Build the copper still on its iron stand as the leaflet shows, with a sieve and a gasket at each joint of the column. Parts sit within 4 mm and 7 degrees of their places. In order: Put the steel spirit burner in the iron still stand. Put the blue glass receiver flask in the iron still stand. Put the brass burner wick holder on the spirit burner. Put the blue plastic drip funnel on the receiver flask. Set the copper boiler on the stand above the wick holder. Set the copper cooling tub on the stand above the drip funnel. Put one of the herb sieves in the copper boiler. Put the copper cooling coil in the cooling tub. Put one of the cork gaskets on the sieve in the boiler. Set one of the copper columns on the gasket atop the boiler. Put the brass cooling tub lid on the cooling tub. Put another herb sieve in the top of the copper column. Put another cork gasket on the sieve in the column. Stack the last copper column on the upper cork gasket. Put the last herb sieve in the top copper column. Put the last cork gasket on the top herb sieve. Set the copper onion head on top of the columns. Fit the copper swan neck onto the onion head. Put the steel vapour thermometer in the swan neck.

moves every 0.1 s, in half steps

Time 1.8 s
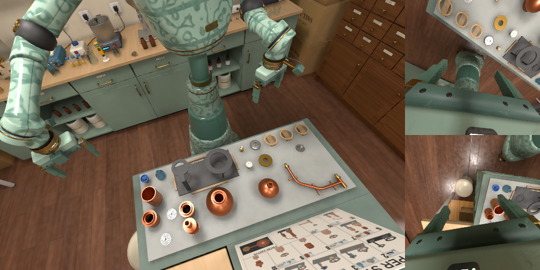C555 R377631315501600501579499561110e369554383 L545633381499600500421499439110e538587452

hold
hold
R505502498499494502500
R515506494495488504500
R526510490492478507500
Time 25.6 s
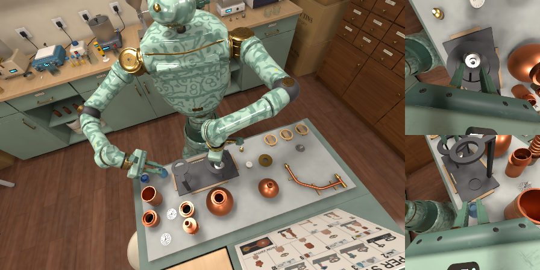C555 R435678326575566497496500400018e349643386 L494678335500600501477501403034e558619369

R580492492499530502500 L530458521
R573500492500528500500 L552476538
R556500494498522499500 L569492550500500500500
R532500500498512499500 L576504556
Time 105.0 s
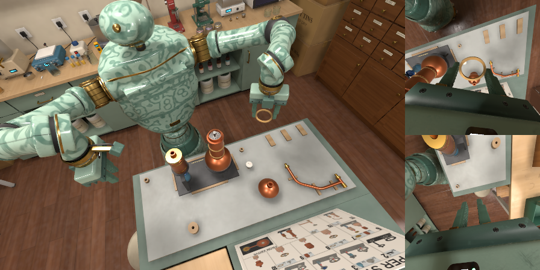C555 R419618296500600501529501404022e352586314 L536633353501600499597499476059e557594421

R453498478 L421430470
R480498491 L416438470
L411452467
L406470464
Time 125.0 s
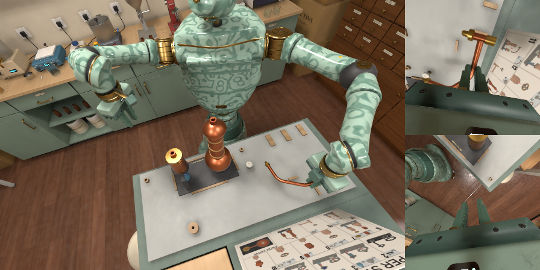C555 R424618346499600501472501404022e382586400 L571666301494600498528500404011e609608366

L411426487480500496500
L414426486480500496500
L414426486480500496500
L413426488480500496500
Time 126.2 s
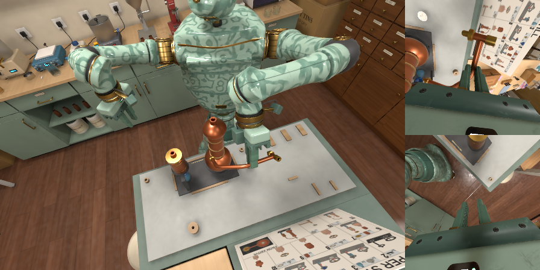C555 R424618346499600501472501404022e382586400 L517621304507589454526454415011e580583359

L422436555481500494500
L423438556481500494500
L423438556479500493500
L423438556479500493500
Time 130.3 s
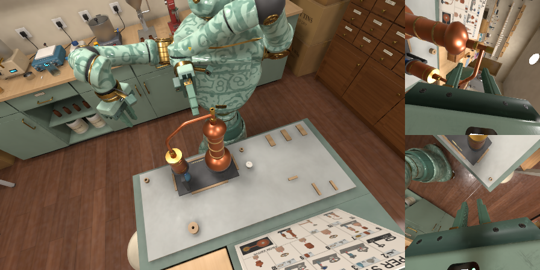C555 R424618346500600501472501404022e382586400 L483606341522533408510406468044e536556383

L578568548531494515500e564516451
L578568548532494513500e567524446
L578568548532494513500
L578568548530494512500
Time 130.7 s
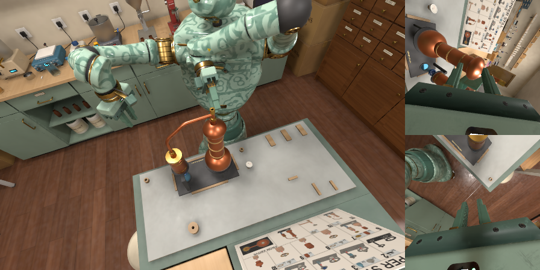C555 R424618346500600501472501404022e382586400 L499619351520554418520416450044e550559374

L578568550532494513500
L577568547532494513500
L573572541533494514500
L570578530534492512500
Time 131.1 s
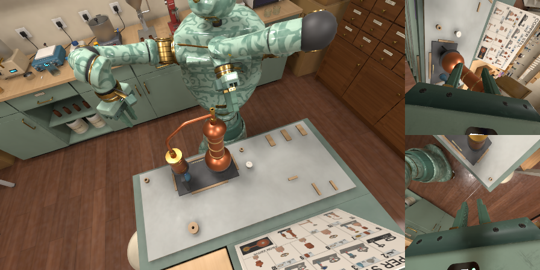C555 R424618346500600501472501404022e382586400 L514633361516572432530431434044e565570364

L559580512534492512500
L549582495534492512500
L536582476534492512500e591598480
L527582460534492512500e587602491
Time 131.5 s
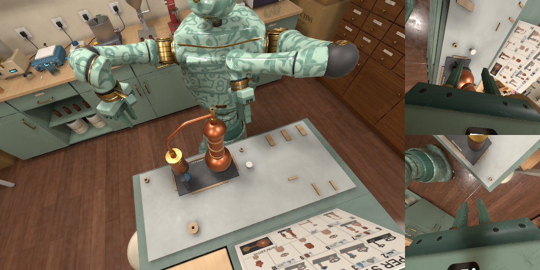C555 R424618346500600501472501404022e382586400 L524650360512587453539452421044e583588358

L514580446533492511500
L508578436531492510500
L504574431529492509500
L502574430529494509500
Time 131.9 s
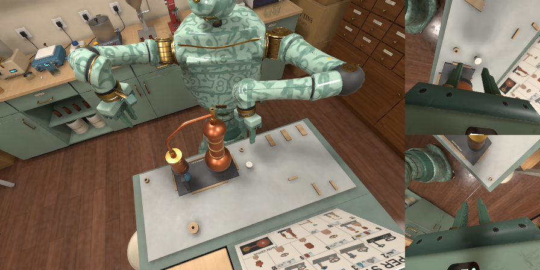C555 R424618346499600501472501404022e382586400 L527667348508597475547475415044e595605358

L500574429529494509500
L501572432528492511500
L500558443523494508500
L500542459517496507500
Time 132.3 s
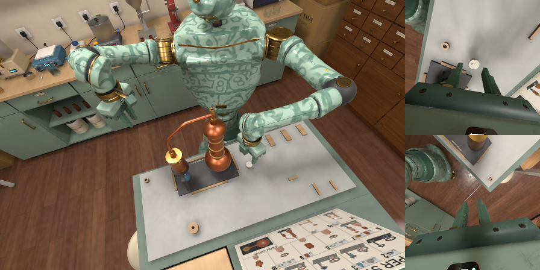C555 R424618346499600501472501404022e382586400 L527682335502600496552495415044e595616358

L498522478
L498506492
L498498499499500502500
hold
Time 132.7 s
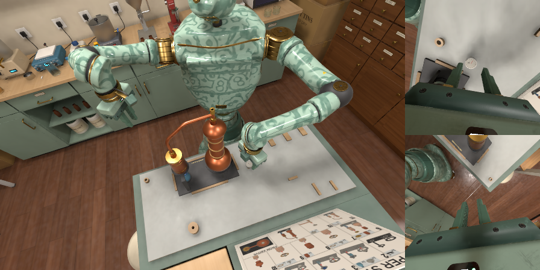C555 R424618346499600501472501404022e382586400 L527685332500600499553499415044e594618358

L500498500500500500500
L499502502
L499516506503500499500
L499532511503502499500
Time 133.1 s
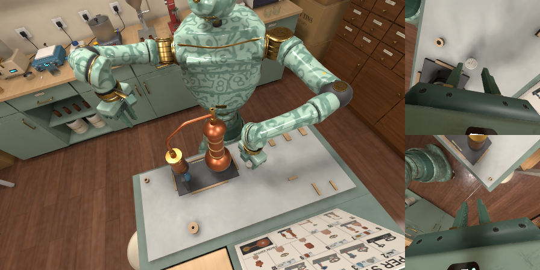C555 R424618346499600501472501404022e382586400 L527686332500600500553500415044e594619358

L500536509
L500528504
L501514503
hold
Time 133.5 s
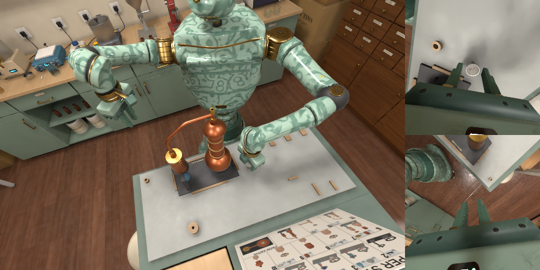C555 R424618346499600501472501404022e382586400 L527692333500600501552500415044e593622358

hold
L500500500
L500500500500500500474
hold
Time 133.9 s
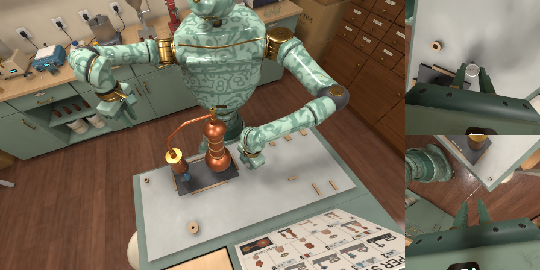C555 R424618346499600501472501404022e382586400 L527692333500600501552500415028e593622358

hold
hold
L499494502
L499478502
L499458502
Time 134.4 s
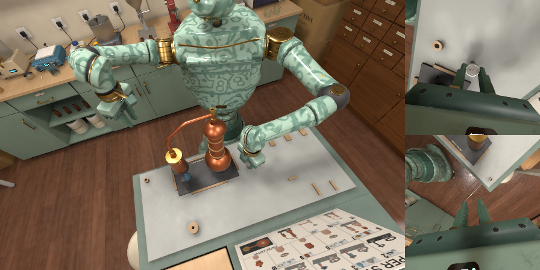C555 R424618346499600501472501404022e382586400 L527689333500600501552500415028e593621358

L496436503
L494422503
L487408502
L482400504
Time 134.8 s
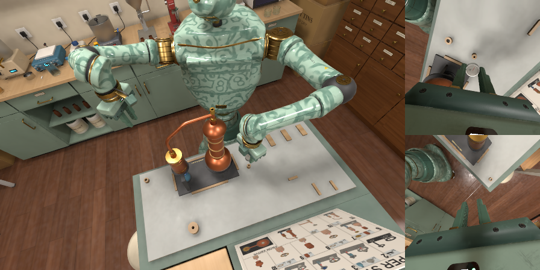C555 R424618346499600501472501404022e382586400 L525672333500600500552500415028e593613357

L479396504
L479396504
L481394505
L481396505
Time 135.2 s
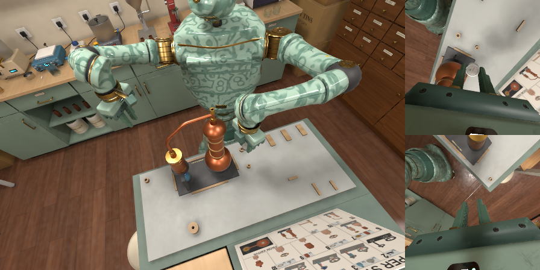C555 R424618346499600501472501404022e382586400 L520651334500600500552500415028e590600357

L479398504
L479396504
L478396506499500502500
L478396506
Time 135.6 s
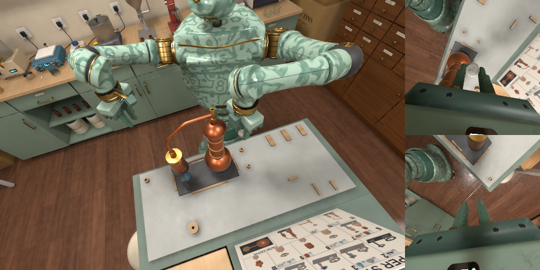C555 R424618346499600501472501404022e382586400 L516629335500600500552500415028e584587359

L474398506
L469400506
L464402507
L460404510
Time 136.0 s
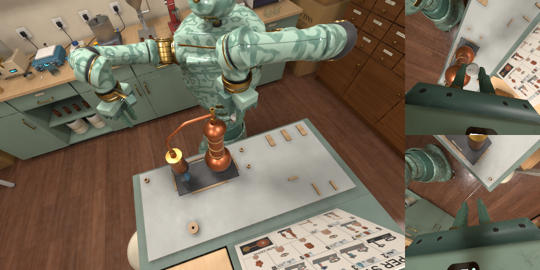C555 R424618346499600501472501404022e382586400 L509608336500600500552500415028e575574363

L456406510498498499500
L454412509
L458428509
L468446508
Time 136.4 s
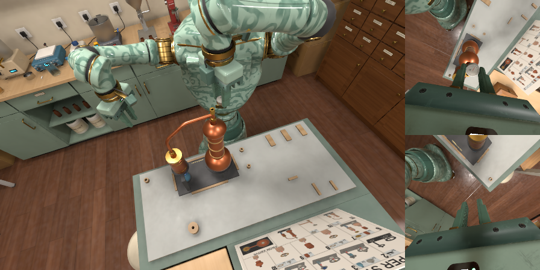C555 R424618346499600501472501404022e382586400 L500592337501600500553500415028e561562370

L484472505499500502500
hold
hold
hold
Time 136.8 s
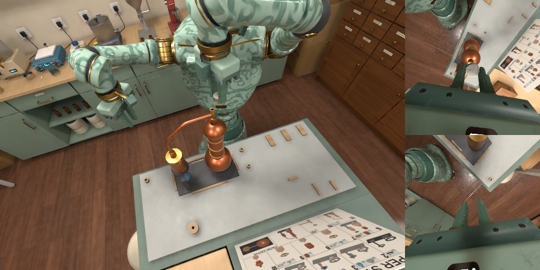C555 R424618346499600501472501404022e382586400 L499590338500600500553500415028e558561371

L481506489
L466512479
L471518482
L489522491
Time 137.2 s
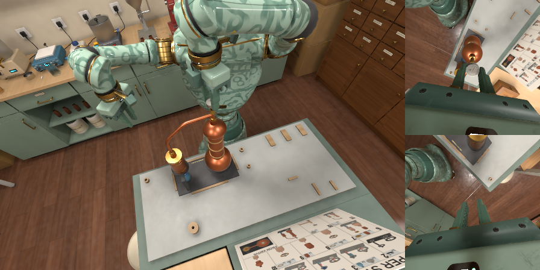C555 R423618346500600501472501404022e382586400 L494593334500600500553500415028e552562371

L500524500
L501522503
L499516502
hold
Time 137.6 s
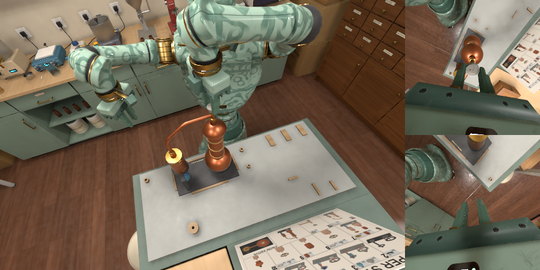C555 R424618346499600501472501404022e382586400 L494596334500600500553500415028e554565368

hold
hold
L500500500500500500540
L499500502500500500540
L499500502500500500540
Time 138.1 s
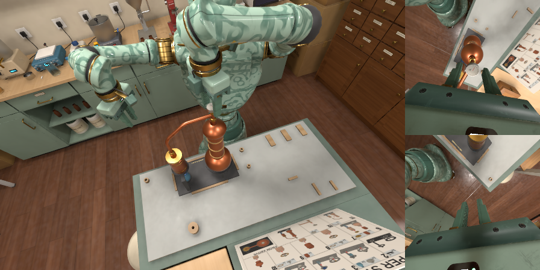C555 R424618346499600501472501404022e382586400 L494597334500600500553500415061e554565368

hold
L502496501
L502484501
L503468502
